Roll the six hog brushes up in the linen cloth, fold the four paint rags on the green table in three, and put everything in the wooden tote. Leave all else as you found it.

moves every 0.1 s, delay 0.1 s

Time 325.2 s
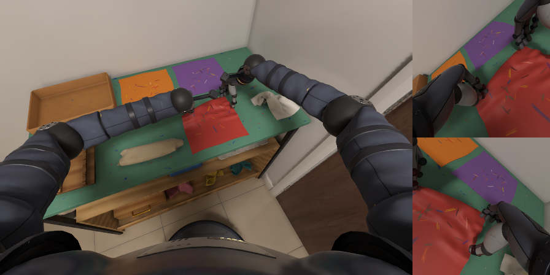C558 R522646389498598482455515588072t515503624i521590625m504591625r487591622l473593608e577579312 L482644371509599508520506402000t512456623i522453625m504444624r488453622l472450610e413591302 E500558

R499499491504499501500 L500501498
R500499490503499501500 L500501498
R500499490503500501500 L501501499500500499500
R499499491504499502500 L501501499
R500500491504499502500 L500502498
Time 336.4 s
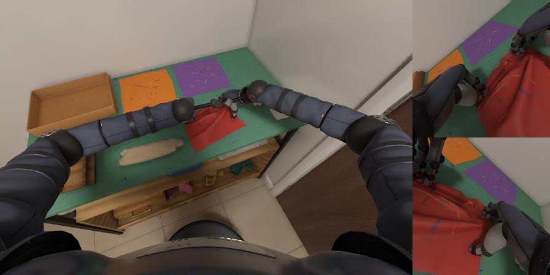C558 R521653379493600498452499588077t515504624i521597623m504595624r490598619l473588609e591585303 L485647365511599509519507402000t512455623i522453625m504444624r488453622l472451610e412595299 E500558

Rm500498501r499495501 L499500503
R499500501i500498501m500497501
Rm500496501r500498500 L499500502
Rm500496501r500498500 L499500502
Rm500496501 L499500502
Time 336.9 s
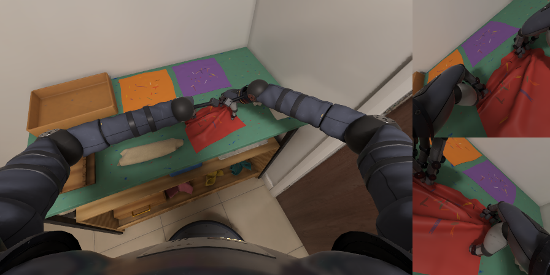C558 R521653379493600498452499588072t515504624i521590625m504593625r487590621l473588609e590585303 L484647367511599509519507402000t512455623i522453625m504444624r488453622l472451610e412595300 E500558

L499500502
R500501500m500496500 L499500502
Rm500496500r500501500
Rm500496500 L500500502
Rm500496500 L499500502
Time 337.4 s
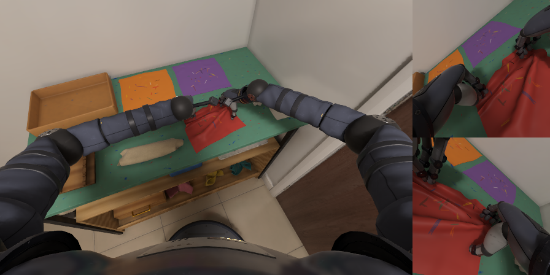C558 R521653380493600498452498588071t515504624i521590626m504591625r488589621l473588609e590585303 L484647368511599509519507402000t512455623i522453625m504444624r488453622l472451610e412594300 E500558

Rm501495500 L499500502
R500501500 L499500502
L500500502
L499500502
hold
